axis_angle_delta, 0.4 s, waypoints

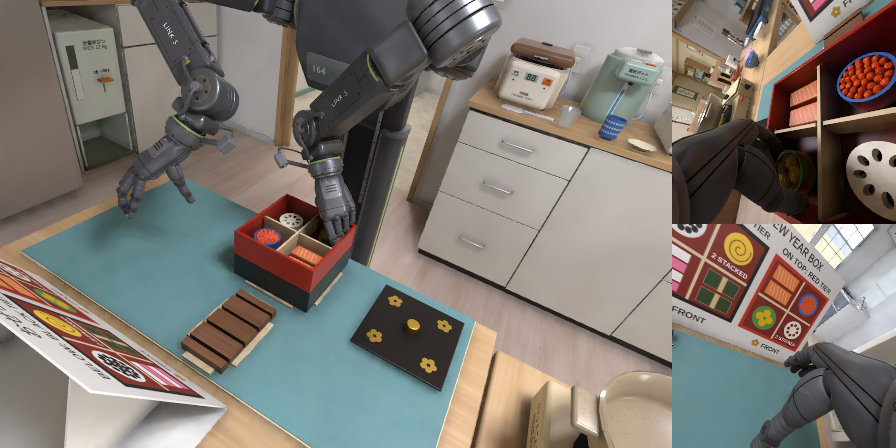R 560 -89 871, 0 0 -100, 91 -42 0, 81, tips 13 -10 103, 18 89 104, 4 89 105, -10 90 102, -24 87 86. L 374 151 822, -23 15 -96, -72 -69 6, 34, tips 12 -7 105, 13 -71 105, 5 -36 63, -9 -34 55, -18 -33 50. Base. Camera 927 381 1281, -75 -31 -59, -48 86 17

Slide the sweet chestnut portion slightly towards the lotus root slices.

right position: 0.0 0.0 0.0; thumb: 0.0 0.1 0.1; index: 0.0 -0.1 0.0; middle: 0.0 0.0 0.0; ring: 0.0 -0.1 0.0; little: 0.0 0.0 0.0
left position: 0.0 0.0 0.0; rotation: -0.60 0.27 0.75 0.1; gripper: 1.4; thumb: 0.0 -0.5 0.0; index: 0.0 0.7 0.0; middle: 0.0 0.0 -0.2; ring: 0.0 0.0 -0.2; little: 0.1 -0.1 -0.2
base: 0.0 0.0 0.0
